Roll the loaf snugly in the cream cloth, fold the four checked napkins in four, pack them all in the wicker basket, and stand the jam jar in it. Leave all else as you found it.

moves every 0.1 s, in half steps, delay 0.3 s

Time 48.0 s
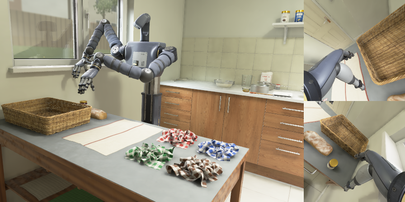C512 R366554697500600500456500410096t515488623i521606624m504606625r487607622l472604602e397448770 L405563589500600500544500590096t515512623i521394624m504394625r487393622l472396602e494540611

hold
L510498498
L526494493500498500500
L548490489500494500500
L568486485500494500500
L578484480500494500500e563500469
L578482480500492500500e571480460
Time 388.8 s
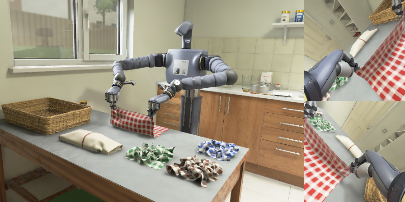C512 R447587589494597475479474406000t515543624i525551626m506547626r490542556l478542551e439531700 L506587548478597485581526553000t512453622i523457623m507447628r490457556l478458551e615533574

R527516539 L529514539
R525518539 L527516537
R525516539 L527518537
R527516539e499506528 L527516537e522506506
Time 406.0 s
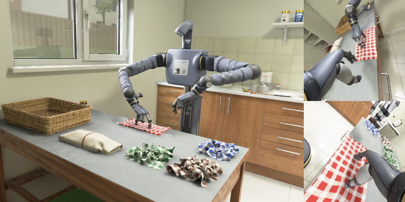C512 R492615592500600499582499443085t515498626i523598627m506598626r490541565l479539558e452543676 L549586567491600501599509492050t515485624i523420625m506421625r490460566l479461559e651525584

Rt502522494i500486497m500489498r500500497l500500498
Rt501512495i500483496m500487498r500500497l500500498
Rt500503498i500487498m500491499r500500499
Rt499486503i501500500m500503501r500500502l500500502
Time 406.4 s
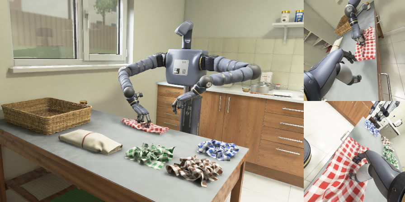C512 R492615592500600499582499443042t515527625i523586628m506583625r490540562l479540555e452543676 L549586567491600500599509492050t515485624i523420625m506421625r490460566l479461559e651525584

Rt499471504i501513501m500516502r500498503
Rt499469503i501516501m500518502r499500505l500499505
Rt499473501i500515500
Rt500477499r500501503l500500503
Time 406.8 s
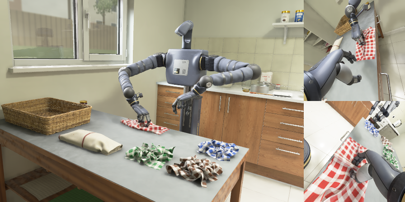C512 R492616592501600499582498443030t516530623i523575625m506575624r491540561l479540555e452543676 L549586567491600501599509492050t515485624i523420625m506421625r490460566l479461559e651525584

Rt500482498i500501499
Ri500499500m500501500
Rt500500501m500499500
Rt500514502i500497501m500495500r500500499l500500499
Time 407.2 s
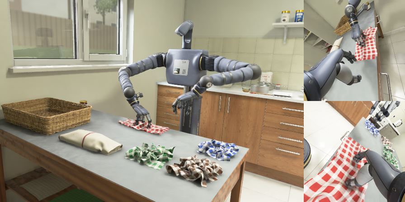C512 R492615592500600499582499443075t515500624i524592626m506590625r490540565l479539559e452543676 L549586567491600501599509492050t515485624i523420625m506421625r490460566l479461559e651525584

Rt501523502i499493501m500491500r500500497l501500497
Rt501534499i499487500m500486499
Rt503543494i499482499m500482497r500500497l501501497
Rt503539490i499482497m499484496r500500497l500500498
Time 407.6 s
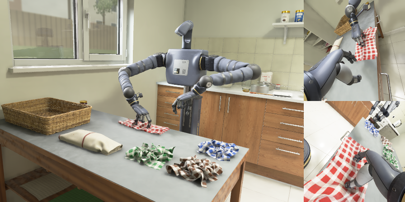C512 R492616592501600499582499443075t515499624i524590626m506589625r490540565l478539559e452543676 L549586567491600501599509492050t515485624i523420625m506421625r490460566l479461559e651525584

Rt502526491i499482496m499483496l500500498
Rt500504499i500486498m500490500r500500497l500500498
Rt499492504i501495500m500496502l500501498
Rt499489505r500501497l500501498
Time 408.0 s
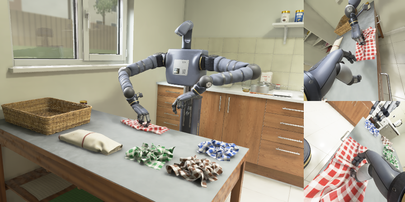C512 R492616592501600499582499443012t517543618i522572624m506568622r490540561l479540555e452543676 L549586567491600501599509492050t515485624i523420625m506421625r490460566l479461559e651525584

Rt499491504i501500501m500500502l500501498
Rt499494502i500500501
Rt499496502r499502500
Ri500501501r499501501l500500501
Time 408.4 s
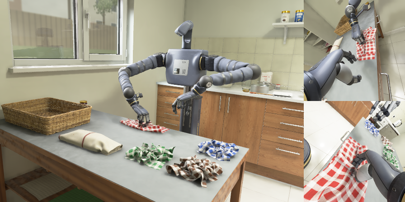C512 R492616592501600499582499443010t516537621i523563623m506562623r491541558l479540553e452543676 L549586567491600501599509492050t515485624i523420625m506421625r490460566l479461559e651525584

R500500500500500500500t499496501r500500502l500500502
Rt500496501r500499503l501499503
Rt500497501l501499503
Rr500500502
hold
R500500500r500500501
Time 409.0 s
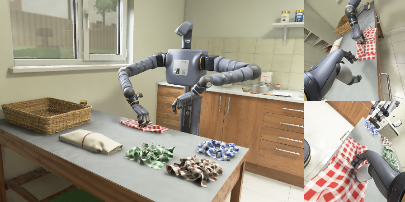C512 R492616592501600499582499443014t515533623i523563625m506561624r490541559l478541554e452543676 L549586567491600501599509492050t515485624i523420625m506421625r490460566l479461559e651525584

hold
Rt500499500
hold
Rt500498500
Rt500491501i501507501m501508501r500500501l500500502
Rt499481501i501518501m501519501r500500502l500499502
Rt500477501i501522501m500523501l500499503
Rt500479500i500518499m500517500r500500502l500500502
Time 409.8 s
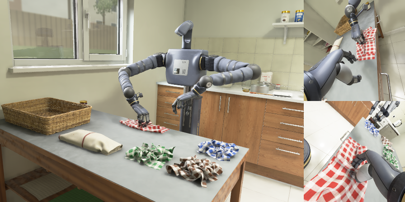C512 R492615592501600499582499443015t515532623i523563625m506561624r490541562l479540556e452543676 L549586567491600501599509492050t515485624i523420625m506421625r490460566l479461559e651525584

Rt500484499i500511499r500500502
Rt500489499i500503500
Ri500499500r500499501
Rt500495500i500502500m500505500
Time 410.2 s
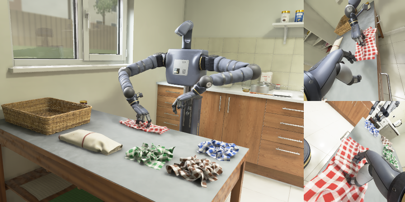C512 R492615592501600499582499443062t515509624i524587625m506585625r490541565l478539559e452543676 L549586567491600501599509492050t515485624i523420625m506421625r490460566l479461559e651525584

Rt500500501m500506500
Rt500502501m500506500
Rt500503500m500504500
Rt500499500i500504500m500507500
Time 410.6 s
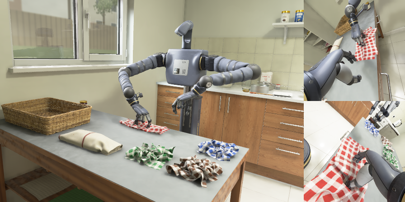C512 R492615592501600499582499443074t515499624i524589625m506588625r490540566l478539559e452543676 L549586567491600501599509492050t515485624i523420625m506421625r490460566l479461559e651525584

Rt500498500m500504500
Rt500497500m500501500
hold
Rt500494500i500504500m500503500
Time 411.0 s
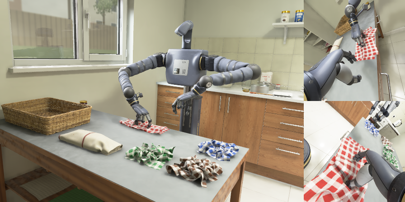C512 R492615592501600499582499443078t515500624i524593625m507595625r490540566l478539559e452543676 L549586567491600501599509492050t515485624i523420625m506421625r490460566l479461559e651525584

Rt500494500
Rt500495500
hold
Rt500495499i500504500m500504500
Rt500495498
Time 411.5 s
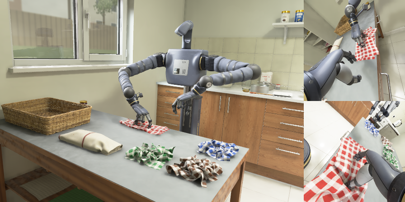C512 R492615592501600499582499443086t515496624i524597625m507597625r490540566l478539559e452543676 L549586567491600501599509492050t515485624i523420625m506421625r490460566l479461559e651525584

hold
hold
Rt500498500i499503499m500505500
Rt500499500m500506500
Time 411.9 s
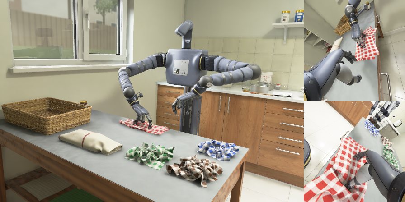C512 R492615592501600499582499443095t515491624i524601625m507600625r490540566l478539559e452543676 L549586567491600501599509492050t515485624i523420625m506421625r490460566l479461559e651525584

Ri500503499m500504500
hold
Rm500499500
hold
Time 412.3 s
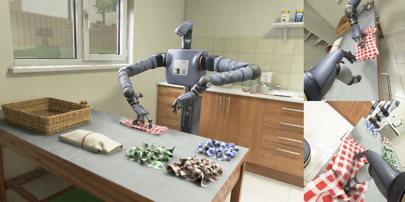C512 R492616592501600499582499443096t515488623i523605625m507606625r490540566l478539559e452543676 L549586567491600501599509492050t515485624i523420625m506421625r490460566l479461559e651525584

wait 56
R498492502t500507502i500493501m500495500
R498482504
R498468502m500495500
R498456502t500505502i500497501
R494452508500506500500t501517503i499491502m500492501r500501498l501500498
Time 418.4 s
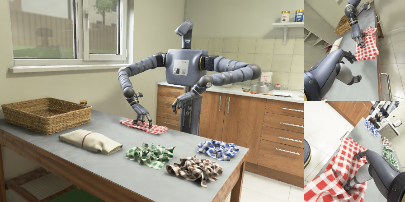C512 R492614592501600499582499443096t515491624i524601625m507603625r490540566l478539559e452543676 L549586567491600501599509492050t515485624i523420625m506421625r490460566l479461559e651525584

R486460518498514498500t500504499i500495500m500493500r499500500l501500500
R477468529494524494500t500504498i500498499m500495500r500500501l500500501
R471474537494532492500i500500499m500496500e463474561
R469474541492534492500t500500499i500497500m500495500
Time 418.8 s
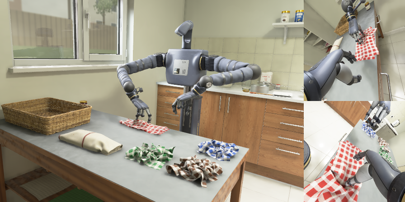C512 R492607593501600499581499441082t515500626i524596626m507599625r490540565l479539559e449538678 L549586567491600501599509492050t515485624i523420625m506421625r490460566l479461559e651525584

R471474541492534494500t500509500i500494500m500494499r500500499l500500499
R471476541492534492500t501523499i500487500m500488499r500500497l500500497
R471476539492534492500t500503500i500496500m500496500r499500500l501500500
R469480543492534494500t500499500i500496500m500496501r500500501
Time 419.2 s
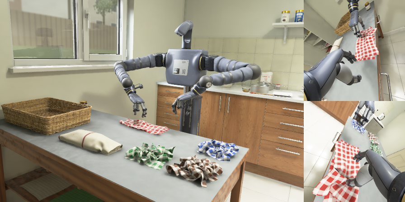C512 R485600601505600492564491424071t515504624i523591626m507590625r490540566l478539560e442533691 L549586567491600501599509492050t515485624i523420625m506421625r490460566l479461559e651525584

R471484549492534494500l500500502
R471490555490536496500
R471494557490536496500
R469494559488534496500
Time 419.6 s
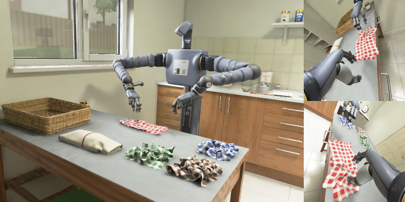C512 R479595609506599484542483411055t515513625i523583626m507583625r490540566l479539559e437529707 L549586567491600501599509492050t515485624i523420625m506421625r490460566l479461559e651525584

R469494559488534498500
R469494559490536498500
R471494555490534498500
R477496545490528500500
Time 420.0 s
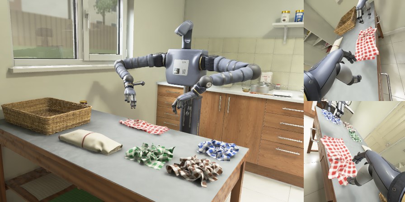C512 R472593622504597474518474405054t515512625i523582626m507582626r490540566l478539560e437531726 L549586567491600501599509492050t515485624i523420625m506421625r490460566l479461559e651525584

R483496530492520500500
R490498516
hold
R500500498500500500500
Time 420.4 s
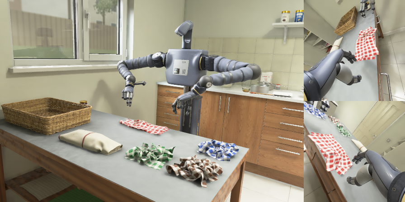C512 R467592632498594467496467406054t515512625i523582626m507582626r490540566l478539560e440534743 L549586567491600501599509492050t515485624i523420625m506421625r490460566l479461559e651525584

R500500498
R500500498500502500500t500501500m500499500 L498500500500498500500t500496500i500504500m500504500
R500502492502506500500i500499500 L490504498500492500500t500494500i500502500m500502500
R498506482506510498500 L480508496500486498500t501483498i500507500m500507499r500500498l500500498
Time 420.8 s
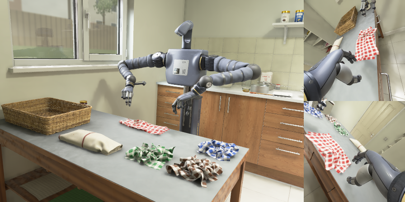C512 R466592633497594466493466406054t515512625i523582626m507582626r490540566l478539560e441534745 L549586567491600501599509492050t515485624i523420625m506421625r490460566l479461559e651525584

R495508470508516496500 L466514493500476498500t500496500i500502500m500502500r500500499l501500500
R495510462510520496500 L456518491500468498500t501489498i500507499m500507498r500500498l500500499
R493512458512524498500e493524436 L454520491500466498500t499508501i500499500m500498500r500500501l500500501
R493510456512524498500 L454518491500466498500
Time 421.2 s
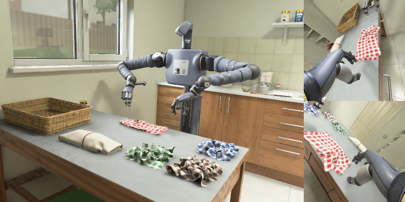C512 R465592631496595469487469406053t515513625i523581626m506581626r490540566l478539560e440535743 L546587566492600500600508500034t516475623i523425625m506426625r490460565l479461558e650525583

R495508458510524496500 L454518491502464498500m500496501
R495508458510524496500 L452518489502464498500
R495510458512522498500 L452518489500464498500
R495510458512522498500 L454518491500464498500
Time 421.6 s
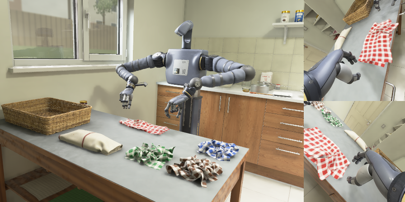C512 R464595622495597478471477407053t515513625i523581626m506581626r490540566l478539560e439541730 L536592564494600499597506525039t515480624i523426625m506425625r490460566l479461559e641527579

R493510458510524496500 L454518491500464500500
R495510458510524496500 L454520491500466500500e440524493
R495514462510522498500 L458520491500468498500e442520495
R495518468508520498500 L466522493500470498500e444518497
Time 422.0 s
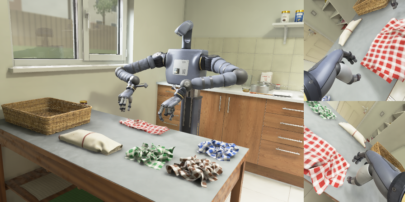C512 R463597613494599487454486412053t515513625i523581626m506581626r490540566l478539560e440545716 L525596562496600498587504549042t515482624i523425625m506425625r490460566l479461559e630532576

R497522476506518496500 L474524495500472498500
R498524480506516496500 L482526496500476498500
R498526482506514496500 L484526498502478498500
R500526484504514496500 L484526498502478498500
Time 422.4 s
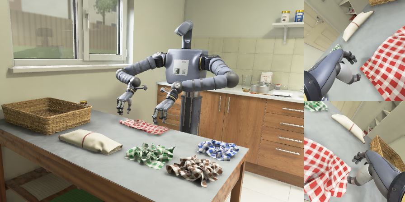C512 R462601606496600494440493420053t515513625i523581626m506581626r490540566l478539560e443549703 L517600560498600498573503568042t515482624i523425625m506425625r490460566l479461559e617537575

R498520486504512498500e509504476 L488520496500482500500
R498514490504510498500 L492514498500486500500
R500506494 L496508500
hold
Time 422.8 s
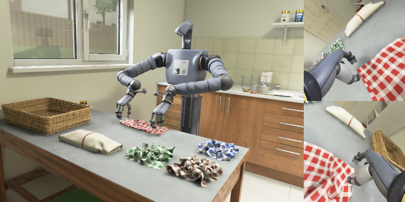C512 R461606602499600499432498427053t515513625i523581626m506581626r490540566l478539560e447552696 L513606560499600499560501580042t515482624i523425625m506425625r490460566l479461559e610541576

hold
hold
R500504500 L500504500t501497500m500501500
R502508500 L498508500t501489499i500504500m500504500r500500499l500500499
R502514500498500500500 L496514502t501496500i500501500m500501500r499500500l501500500
